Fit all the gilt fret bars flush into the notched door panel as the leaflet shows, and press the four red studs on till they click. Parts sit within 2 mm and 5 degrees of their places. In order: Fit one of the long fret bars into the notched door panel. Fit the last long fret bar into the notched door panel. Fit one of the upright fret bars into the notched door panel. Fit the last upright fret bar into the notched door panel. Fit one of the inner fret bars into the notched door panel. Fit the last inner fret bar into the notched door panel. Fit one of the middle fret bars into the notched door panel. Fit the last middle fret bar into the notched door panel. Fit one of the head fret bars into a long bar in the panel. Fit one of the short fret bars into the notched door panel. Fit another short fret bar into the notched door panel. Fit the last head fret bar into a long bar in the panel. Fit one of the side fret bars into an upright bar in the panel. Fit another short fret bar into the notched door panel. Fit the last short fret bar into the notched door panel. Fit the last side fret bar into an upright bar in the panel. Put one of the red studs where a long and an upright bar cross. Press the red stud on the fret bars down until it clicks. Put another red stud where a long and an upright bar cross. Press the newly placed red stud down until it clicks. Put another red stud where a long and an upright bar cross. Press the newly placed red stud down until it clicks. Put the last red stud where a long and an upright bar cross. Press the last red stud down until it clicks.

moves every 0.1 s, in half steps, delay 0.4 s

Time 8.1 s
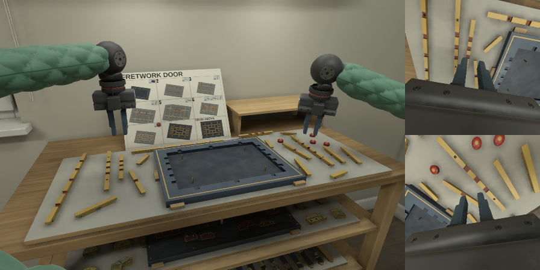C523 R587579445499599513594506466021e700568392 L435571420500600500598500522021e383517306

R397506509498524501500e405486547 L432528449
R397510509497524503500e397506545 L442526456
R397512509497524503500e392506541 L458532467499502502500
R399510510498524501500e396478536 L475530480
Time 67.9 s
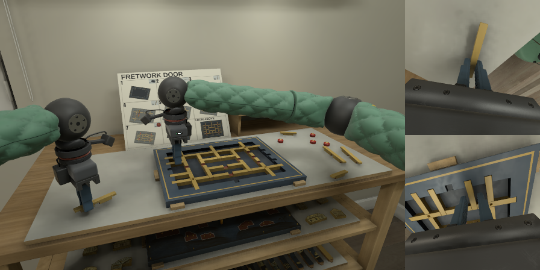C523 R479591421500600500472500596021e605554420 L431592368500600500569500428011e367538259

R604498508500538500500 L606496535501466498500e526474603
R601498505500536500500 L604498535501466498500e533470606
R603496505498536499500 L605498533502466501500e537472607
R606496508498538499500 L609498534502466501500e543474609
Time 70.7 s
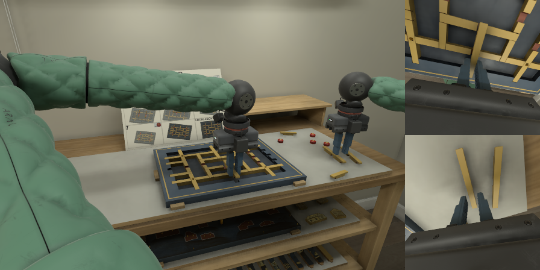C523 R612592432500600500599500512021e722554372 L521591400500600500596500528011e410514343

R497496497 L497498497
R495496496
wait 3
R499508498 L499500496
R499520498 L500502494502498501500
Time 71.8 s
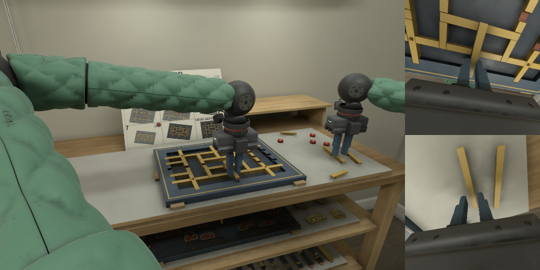C523 R612593432500600500599500512021e722554373 L521592399500600500596500528011e410514343

L499510498
L499510498
hold
hold
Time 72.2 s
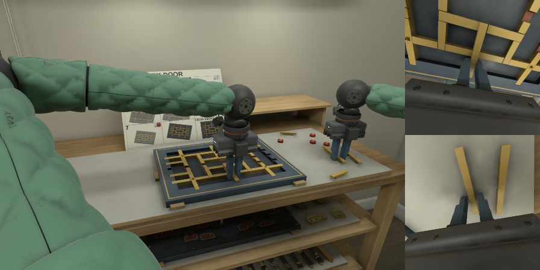C523 R612597432500600500599500512021e722555372 L521594399500600500596500529011e410515343

R499498498500500500479 L499504498498500499510
hold
hold
hold
R501492498 L499494496
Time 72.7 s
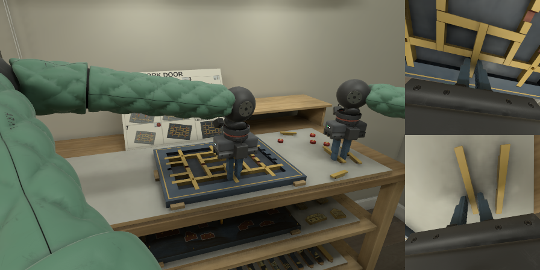C523 R612597432500600500599500512021e722555372 L521595399500600501596500529011e410516343

R501470498 L499470496
R497448497500502500500 L495446496500500500524
R480444496500512500500 L473450492e485484479
R461452497500524500500 L448468487e469492464
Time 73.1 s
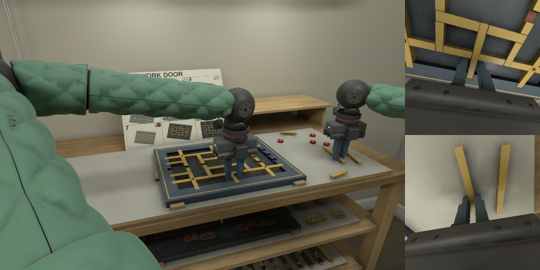C523 R612597432500600500599500512011e722555372 L521596399500600500596500529021e410517343

R441470495500530500500 L420476483e451502446
R431488494500534500500 L404476478e441510432
R429496494500536500500 L399472476e439512426
R431496492500536500500 L401472475e445512425
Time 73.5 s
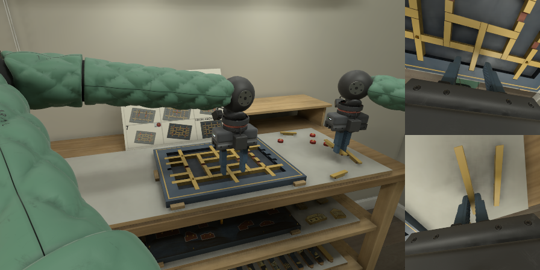C523 R609588432500600500600500505011e718553376 L517587398500600500596500529045e406512337

R431496492500534500500 L403470476e449510425
R427498493500534500500 L399470474e450514421
R426498495502536501500 L399470476e454516422
R429498494502536501500 L399472476e459520425
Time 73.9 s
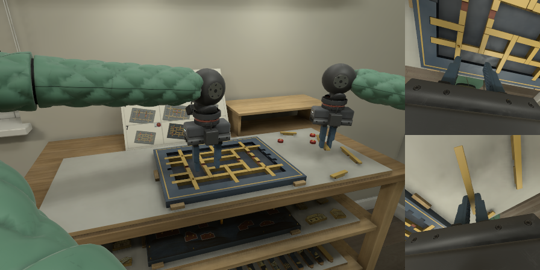C523 R595586431500600500598500480011e709553386 L497582394500600500596500529045e392514320

R431496494500534500500 L400470477e463520427
R429496494500534500500 L399468476e468518426
R431498494500534500500e436496540 L403472476e472520431
R431498494500534500500 L405472476e476520434
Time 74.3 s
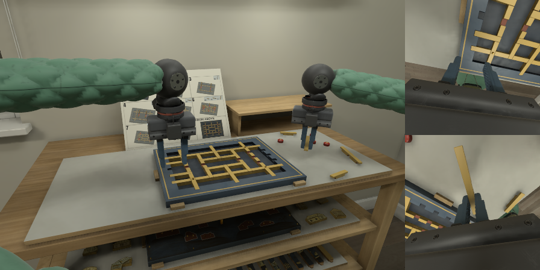C523 R579586430500600500589500454011e697552396 L475576389500600500596500529045e381517301

R431496494502536501500 L411472478e482516442
R431498492501536502500 L416474480e486516450
R431498492499534502500 L436478485499502502500
R433498495500534500500 L457484489
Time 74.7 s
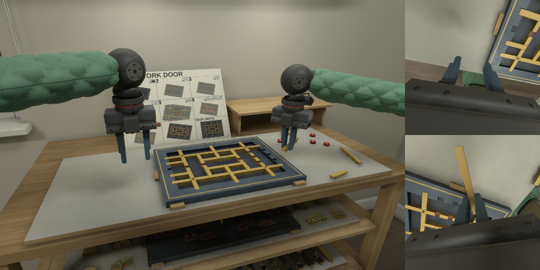C523 R565586429500600500576500435011e686551402 L455571385500600500596500529045e375520286

R437498496500534500500 L481490494
R443502496501534502500
R456518495501528502500
R472534496500522500500
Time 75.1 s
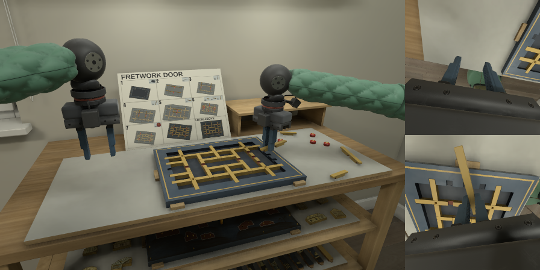C523 R548586428500600500553500415011e669550411 L436566380500600500596500528045e371524272

R486524498500512500500
R498506499
hold
hold
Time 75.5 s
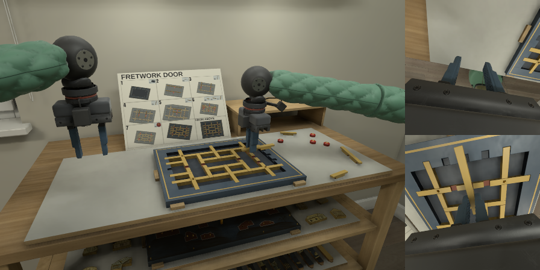C523 R536589427500600500532500405011e660552414 L434565380500600500596500528045e371524271

hold
hold
hold
R504498499 L504496501
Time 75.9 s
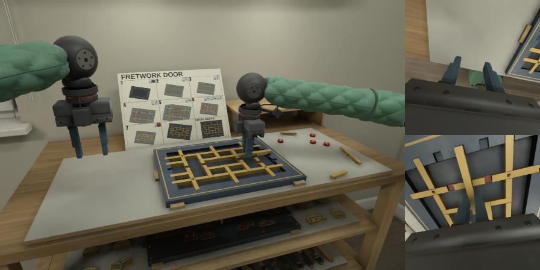C523 R535591427500600500528500404011e659553414 L434565380500600500596500528045e371524271

hold
R504498499 L504496499
hold
hold
R502500499
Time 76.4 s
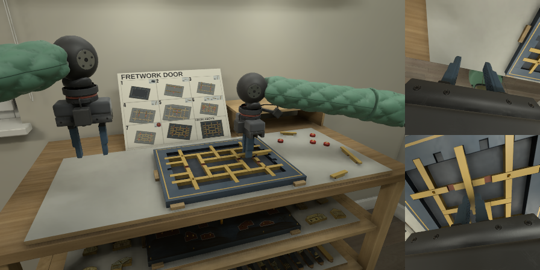C523 R535591428500600500528500404011e659553414 L434565380500600500596500528045e371524272

R502502499 L502498499
R502506499e493500502
R502508499
R502508499
R502508499
R502510499
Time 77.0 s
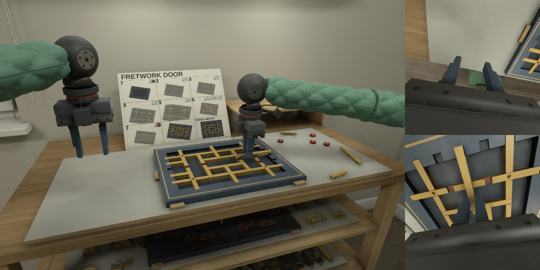C523 R535592428500600500528500404011e660553414 L434565380500600500596500528045e371524272

R502510499
hold
hold
hold
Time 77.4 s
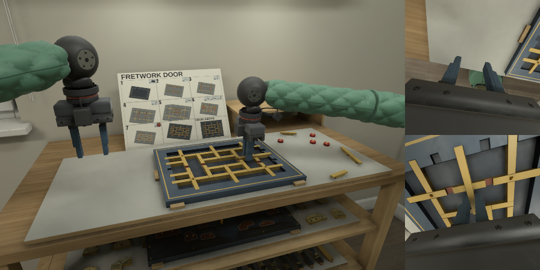C523 R535594428500600500528500404011e660553414 L434565380500600500596500528045e371524272

hold
hold
R502502499501500498510
hold
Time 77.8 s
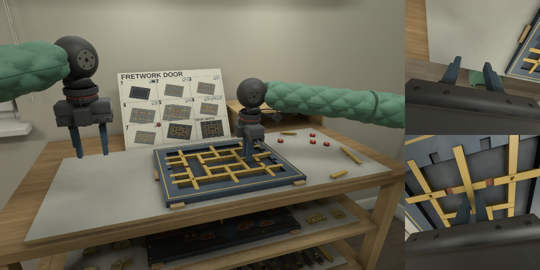C523 R535595427500600500528500404011e660554414 L434566380500600500596500528045e371524272

hold
L502496499
R502486499
R502460499
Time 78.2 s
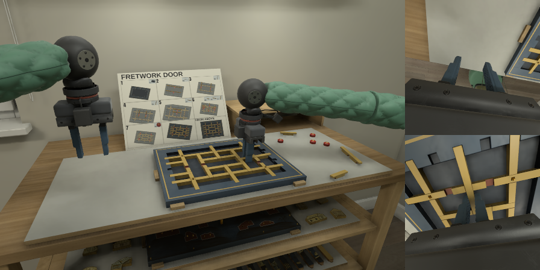C523 R535595427499600500528500404011e660554414 L434565380500600500596500528045e371524272

R514446496
R537458488500496500500
R564476479500494500500
R586490471500492500500
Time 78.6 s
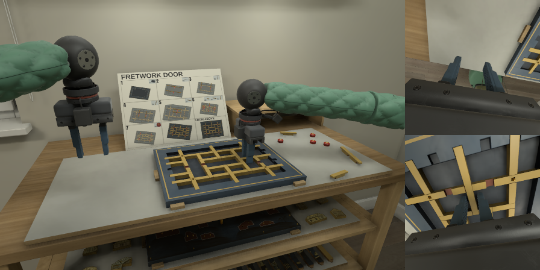C523 R535595427500600500528500404021e660554414 L435565380500600500596500528045e371524272

R599496467500492500500e586506463
R599498467498492499500e588502457
R602498465498492499500e594502451
R599500467500494500500
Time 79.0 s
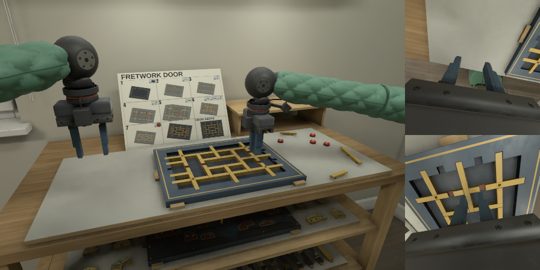C523 R543587425500600500531500405021e667551412 L434565380500600500596500528045e371524272

R601498467500494500500
R604498466498492499500
R598496466498492499500
R590498470500492500500
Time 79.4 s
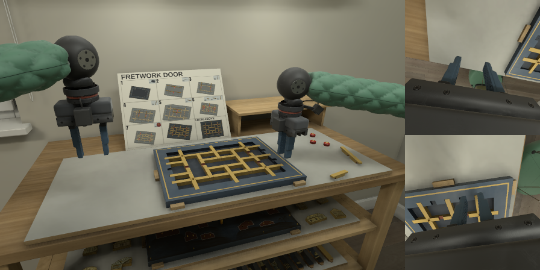C523 R564587418500600500537500407021e688551401 L435565380500600500596500528045e371524272

R579508473500492500500
R560526480
R537530488499498498500
R514516494
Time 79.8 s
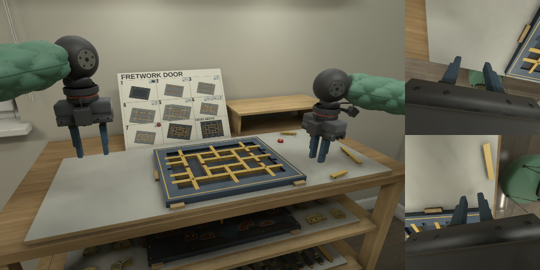C523 R589586410500600500542500409021e712552382 L435565380500600500596500528045e371523272

R503502497500498500500
hold
R501496498
R501502498
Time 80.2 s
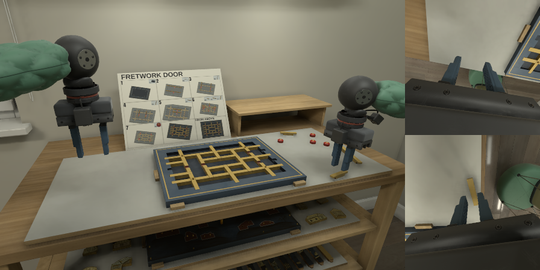C523 R600592407500600500545500411021e720554374 L435565380500600500596500528045e371523272

R500514500
R500522500500502500500
R500522500e494504505
R501516498
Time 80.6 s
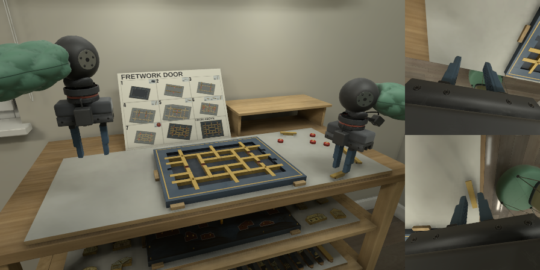C523 R600592407500600500546500411021e720554374 L435565380500600500596500528045e371523272

R501508496
hold
hold
hold
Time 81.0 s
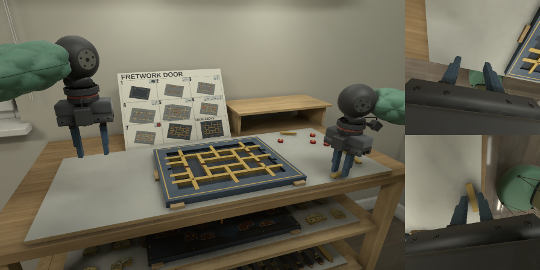C523 R600596407500600500545500411021e721554374 L435565380500600500596500528045e371523272

hold
hold
R499496498
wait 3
R501498498500500500479
hold
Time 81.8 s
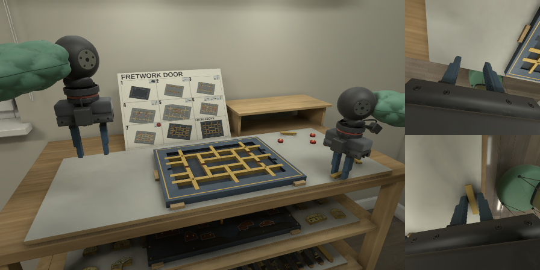C523 R600597407500600500545500411021e721555374 L435565380500600500596500528045e371523272

hold
hold
R501486498
R501462498
R489446503
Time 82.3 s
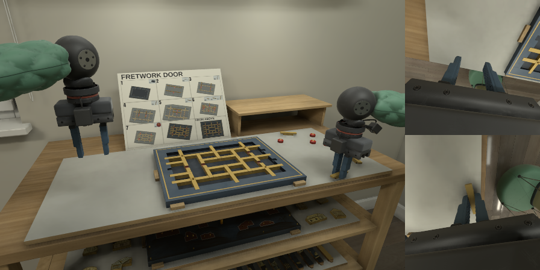C523 R600597407500600500545500411011e721555374 L435565380500600500596500528045e371523272

R468448509500504500500
R443460517500508500500
R422480523500508500500
R409492527500508500500e414498579
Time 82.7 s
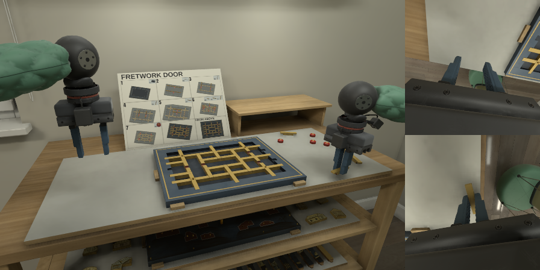C523 R599591407500600500545500411011e719553375 L435565380500600500596501528045e371523272

R406498529502510501500
R407496527502510501500
R410498528502508501500
R413498526502508501500
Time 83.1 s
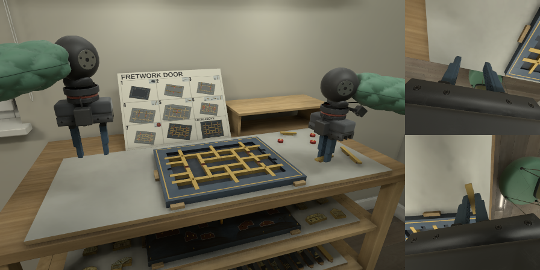C523 R586586411500600499541499409011e710552385 L435565380500600500596501528045e371523272

R418498524500510500500
R431508521500508500500
R449528516501506502500e449514525
R470532510501504502500e469512514
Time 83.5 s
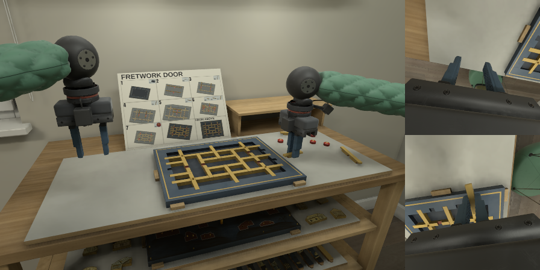C523 R563586418500600500533500406011e685552403 L435565380500600500596500528045e371523272

R491516503e486510506
hold
hold
R501494498
